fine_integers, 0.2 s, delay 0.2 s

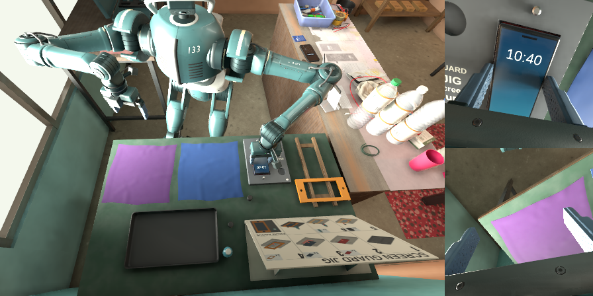R 323 -141 179, 0 0 -100, 0 100 0, 110. L 323 392 39, 0 2 -100, 30 -95 -2, 65. Base. Camera 727 297 798, -48 -9 -87, -24 97 4
32310,-14076,17938,-2,-31415,-1,11000,32255,39188,3865,-30901,-4721,10,6543,0,0,0

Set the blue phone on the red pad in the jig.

32303,-14081,17938,-4,-31416,-2,11000,32299,39187,3444,-30948,-4738,-33,5563,3,-3,-2
